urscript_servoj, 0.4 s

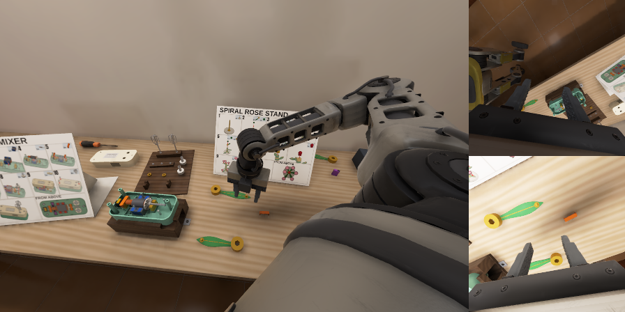R joints 87 73 -110 132 -107 73 -61, 303 -269 112, 0 0 -100, -85 -53 0, 54. L joints -24 136 41 124 -50 74 -36, 331 200 344, 0 0 -100, 100 0 0, 60. Torso joints 466. Base. Head -40 42. Camera 105 -53 546, 57 -47 -67, -64 -77 0
servoj([1.5205, 1.2747, -1.9273, 2.3024, -1.8606, 1.2790, -1.0606]) # right
rq_move(130) # right
servoj([-0.4133, 2.3802, 0.7164, 2.1618, -0.8785, 1.2910, -0.6258]) # left
rq_move(117) # left
set_torso([0.466])
set_base([0.000, 0.000, 0.0000])
set_head([-0.6913, 0.7341])

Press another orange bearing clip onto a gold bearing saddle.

servoj([1.3939, 1.4873, -2.0322, 2.3185, -2.0468, 1.1300, -1.4342]) # right
servoj([-0.4148, 2.3811, 0.7161, 2.1594, -0.8785, 1.2913, -0.6270]) # left
set_base([0.000, 0.000, 0.0002])
set_head([-0.6894, 0.7340])
